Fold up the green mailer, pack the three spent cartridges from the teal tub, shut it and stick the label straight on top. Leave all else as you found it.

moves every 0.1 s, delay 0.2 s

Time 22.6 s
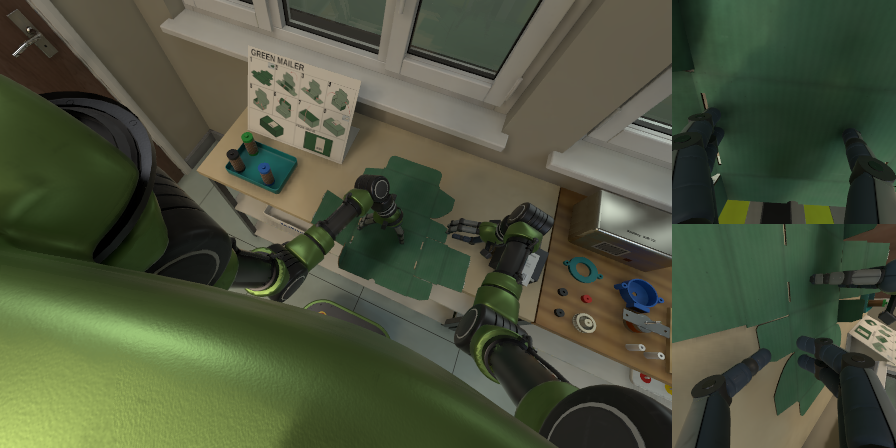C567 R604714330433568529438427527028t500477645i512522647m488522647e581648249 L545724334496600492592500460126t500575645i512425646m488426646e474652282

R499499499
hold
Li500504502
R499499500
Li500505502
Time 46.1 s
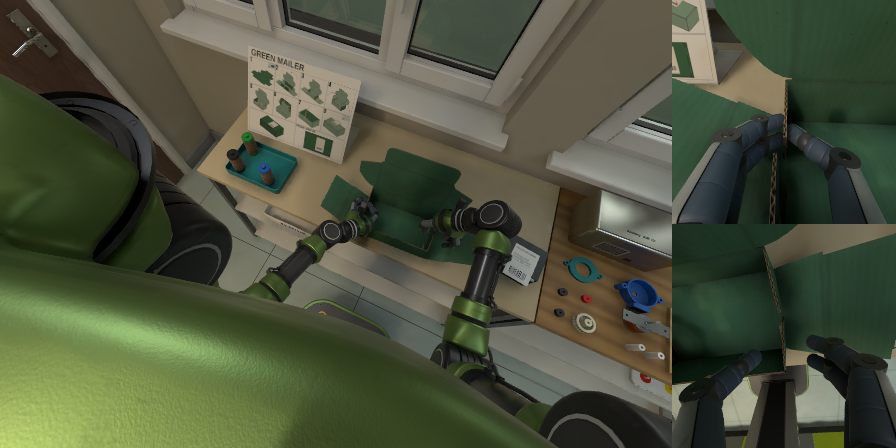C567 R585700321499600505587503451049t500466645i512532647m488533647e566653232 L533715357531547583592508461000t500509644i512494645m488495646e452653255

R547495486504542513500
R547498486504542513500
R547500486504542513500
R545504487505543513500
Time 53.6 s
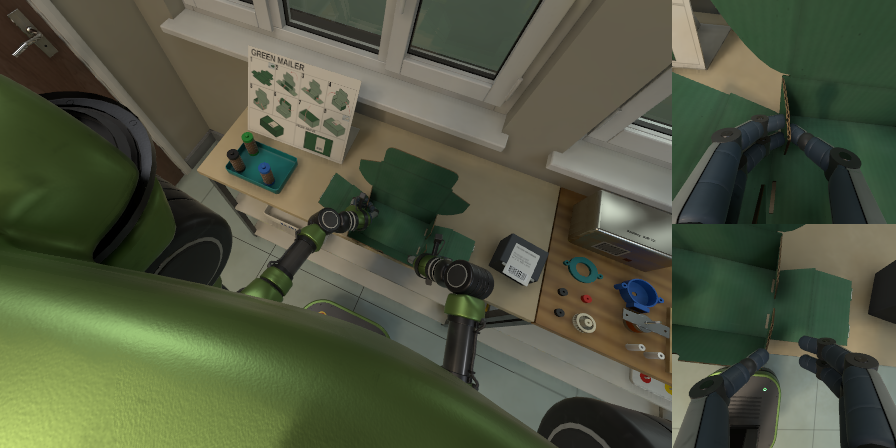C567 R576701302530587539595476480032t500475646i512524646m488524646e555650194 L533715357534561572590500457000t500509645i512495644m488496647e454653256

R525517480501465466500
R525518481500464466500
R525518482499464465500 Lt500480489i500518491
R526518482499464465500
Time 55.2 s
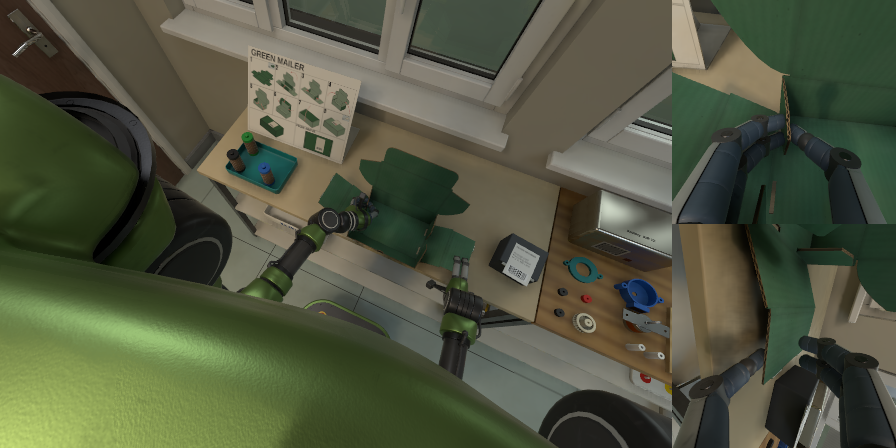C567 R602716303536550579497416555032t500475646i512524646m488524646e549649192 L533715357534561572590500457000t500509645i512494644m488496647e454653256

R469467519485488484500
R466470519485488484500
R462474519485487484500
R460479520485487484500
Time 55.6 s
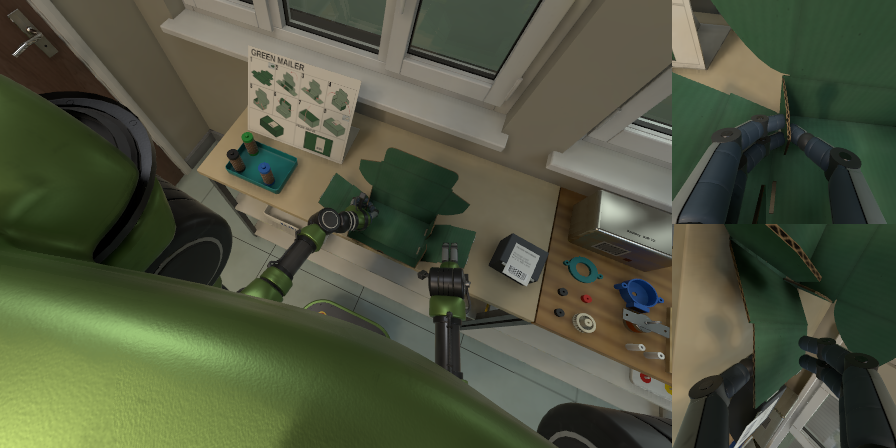C567 R594705310536557574474430566032t500474646i512524646m488524646e558650195 L533715357534561572590500457000t500509645i512494644m488496647e454653256

R458483520485487485500 Li500517492m500517491
R461486518486488486500
R478492502493494493500t500501499
R498499485501500501500t500502499
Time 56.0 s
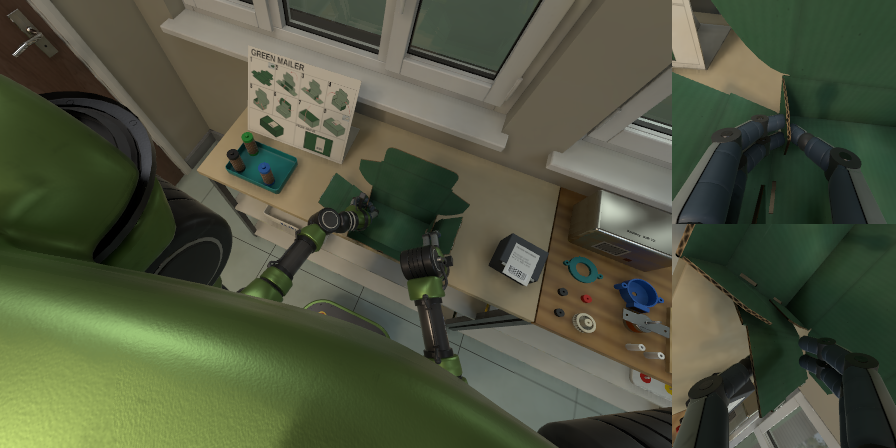C567 R581699316536562569453448571033t500474646i512524646m488524646e564653203 L533715357534561572590500457000t500509645i512494644m488496647e454653256

R514506468507506508500
R519510459510509511500t500502500 L500503498
R515512453511509511500
R509512452511511511500
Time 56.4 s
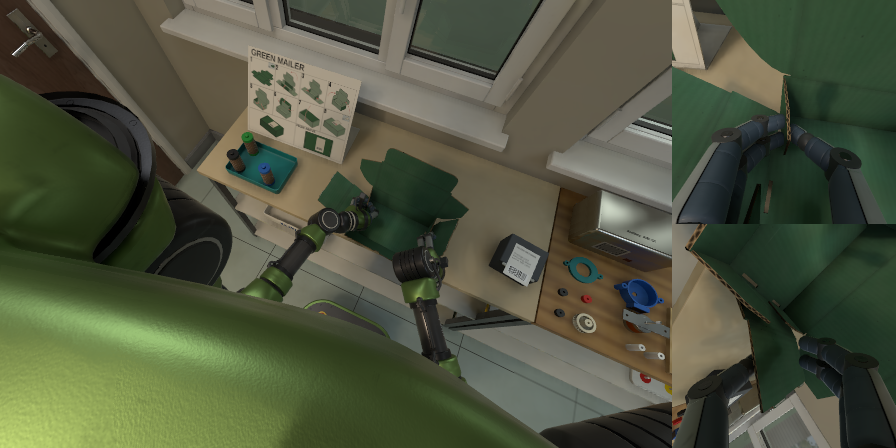C567 R580698312536563569453448571032t500475645i512524646m488524646e565652202 L533715357534561572590500457000t500509645i512495644m488496647e454653255

R501508466510518516500
R496503484509526521500
R492499499508533526500t500499500
R491498506507536528500
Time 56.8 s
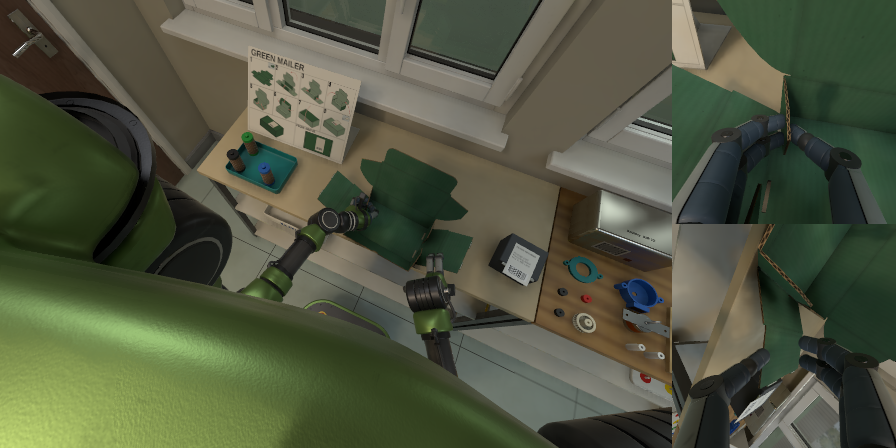C567 R582702299537560571472434570031t500476645i512524646m488524646e565648187 L533715357534561572590500457000t500509645i512495644m488496647e454653256

R491497508507537529500
R491496509507538529500
R491495508506538529500
R491495508506538529500
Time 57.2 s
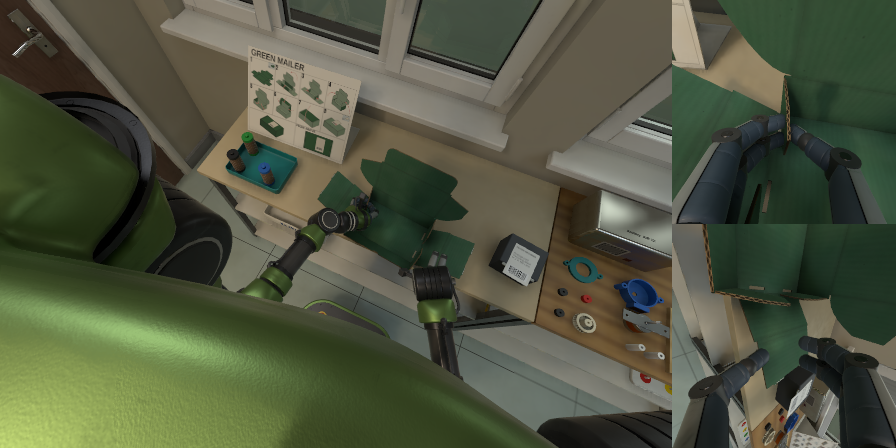C567 R580701300544567560522427565032t500475645i512524646m488524646e564649191 L533715357534561572590500457000t500509645i512495644m488496647e454653256

R491495508506538529500
R492496508506538529500
R493495508505538528500
R493496507505538528500
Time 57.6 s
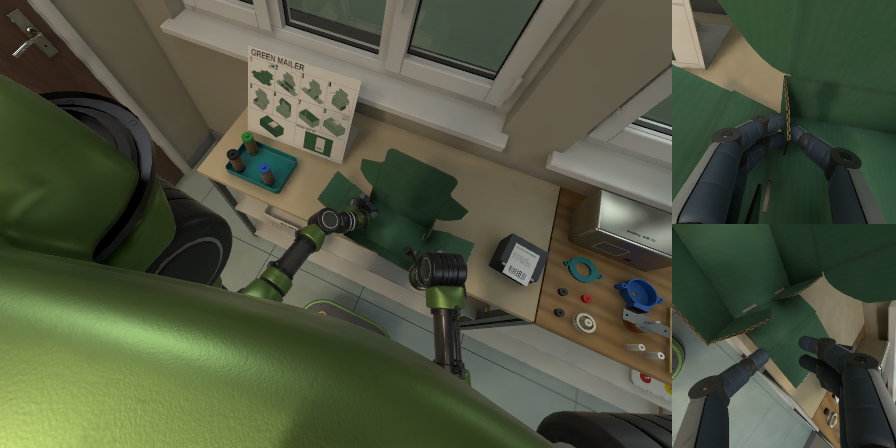C567 R577700302544577546567438540032t500475645i512524646m488524646e561651197 L533715357534561572590500457000t500509645i512495644m488496647e454653256

R494496508505538528500
R493497508505538529500
R494498508505538529500
R494500509505537528500
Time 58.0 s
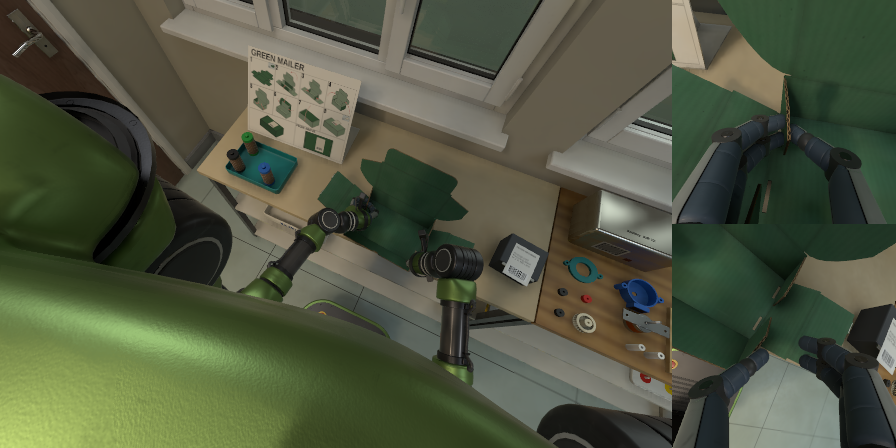C567 R575699304535588534593462503032t500475645i512524646m488524646e559652201 L533715357534561572590500457000t500509645i512495644m488496647e454653256

R496508510504532525500
R498517511503525520500
R501528511502515513500
R503532510
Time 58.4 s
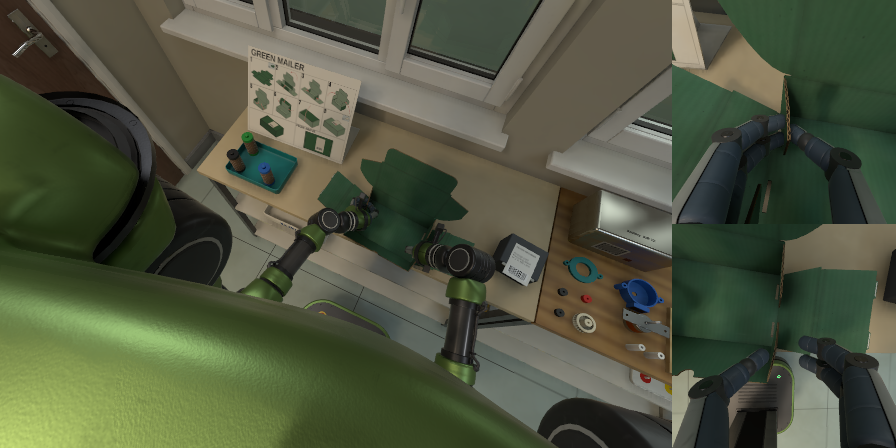C567 R573700307519594527593492464032t500475645i512524646m488524646e557652202 L533715357534561572590500457000t500509645i512495644m488496647e454653256

R503526507 Lt500479489i500516493
hold
hold
hold
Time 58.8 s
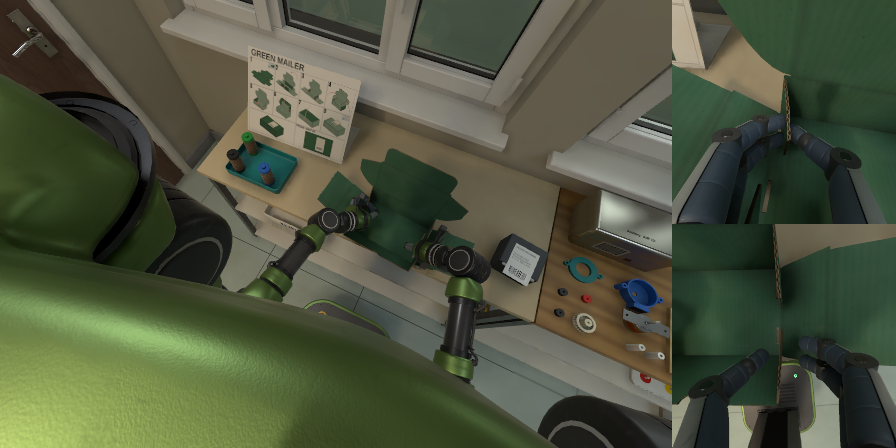C567 R573709310513596526589500455032t500475645i512524646m488524646e557653205 L533715357534561572590500457000t500509645i512495644m488496647e454653256

hold
R494500496500503499500t500504500i500497500m500496500
R489499493501505498500t500505500i500496500
R486499491501506498500i500496500m500496500
R487499491501505499500t500505500i500496500m500496500
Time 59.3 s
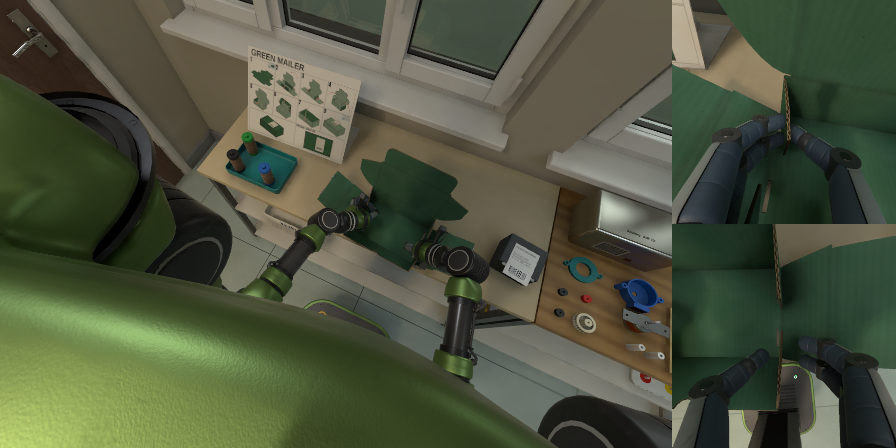C567 R573710310514595526589500454029t500477645i512523646m488522646e557653203 L533715357534561572590500457000t500509645i512495644m488496647e454653256

R491500494t500505500i500496500m500496500
R495500496t500505500i500496500m500496500
Rt500505500i500496500m500496500
Rt500505500i500496500m500496500
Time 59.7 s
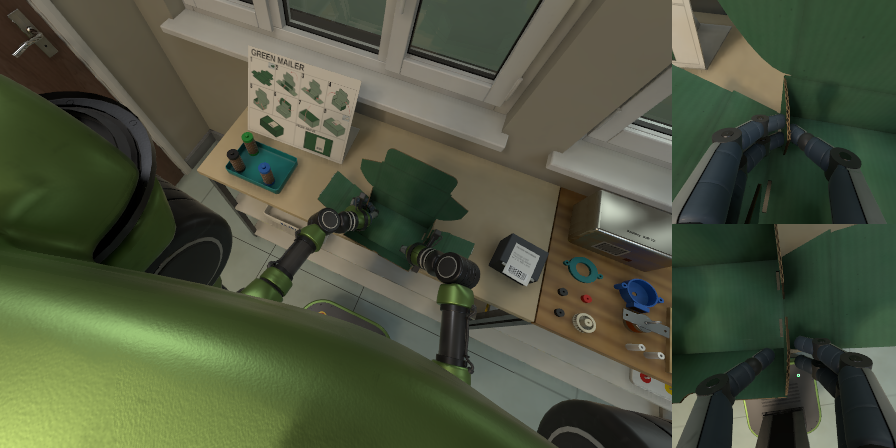C567 R569710308517595527586499450019t500482645i512519646m488518646e557652200 L533715357534561572590500457000t500509645i512495644m488496647e454653256

Rt500505500i500496500m500496500
Rt500505500i500496500m500496500
R500500503498500501500t500505500i500496500m500496500 L498503501499501500500
R500500506496500502500t500505500i500496500m500495500 L495503502499502500500
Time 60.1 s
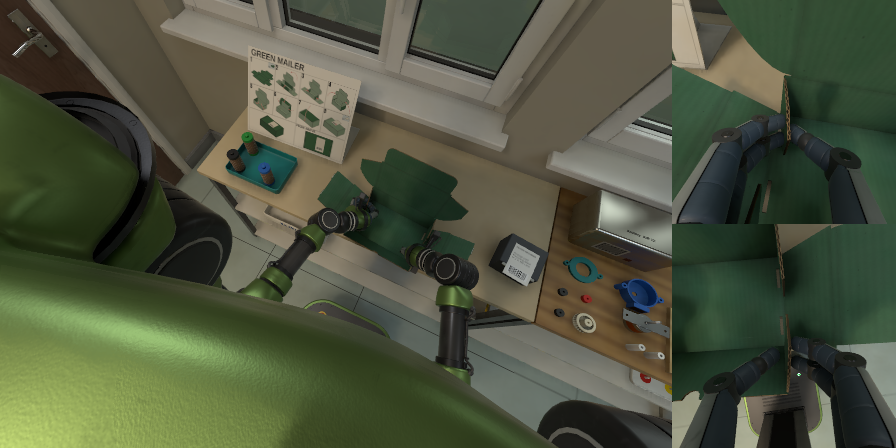C567 R569710307517595527586499449009t500488645i512514646m488513646e557652199 L533715357534561572590500457000t500509645i512495644m488496647e454653256

R500501510493500504500t500504500i500495500m500495500 L492502503500503500500
R499501512491499505500t500501500i500495500m500500499 L490502504500503500500
R499502515489499506500t500502499i500499500m500498499 L489502506500503500500i500515493m500518490
R500502517487499507500t500510495i500495497m500491496 L488502507
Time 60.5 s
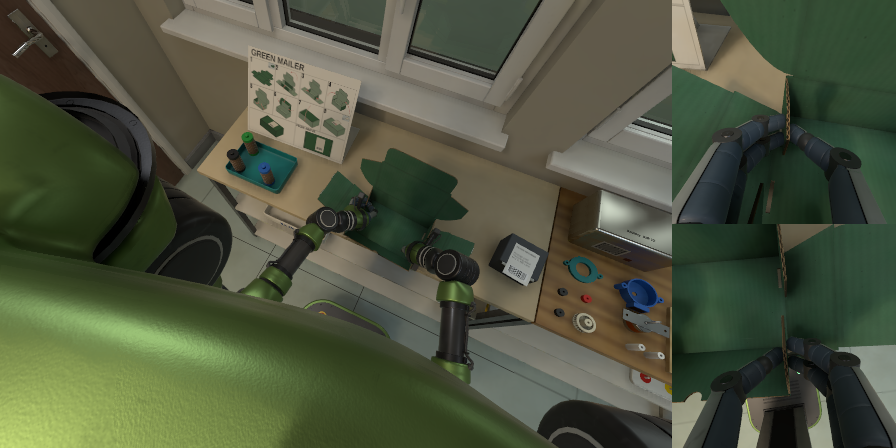C567 R569710309515596523586499449000t500493646i512510647m488510647e558652203 L532715357536561571589500455000t500509645i512495644m488495647e455653256

R500503519487499508500t500518490i500489494m500484493 L487502508500502500500
R499503521487498508500t500522486i500485492m500479490 L486502508500502500500
R498504521491498506500t500521488i500486493m500478490 L486502509
R497505521 L487502509499500500500
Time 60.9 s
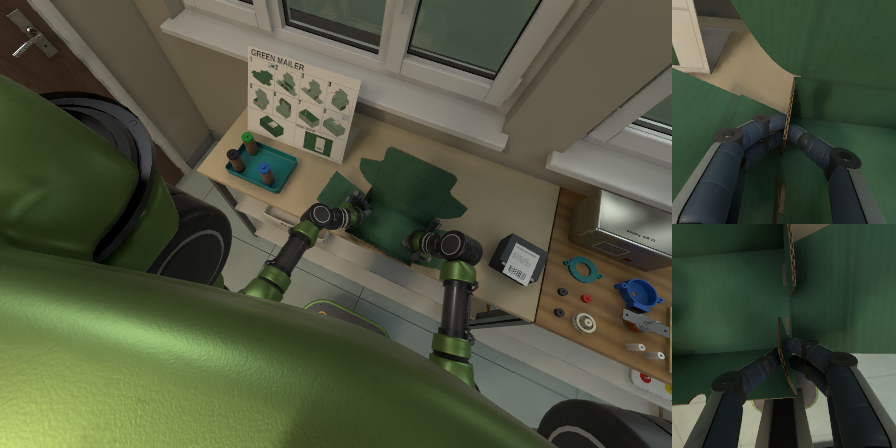C567 R568711314508599511587499451000t500494645i512508646m488511647e560654215 L529715359538560570588500453000t500509645i512496645m488495647e456653255

R497506520t500520489 L488502508499498501500
R496508519500499501500 L490502507
R497509517 L491502507m500520489
R497509515501498500500 L492502506499499500500
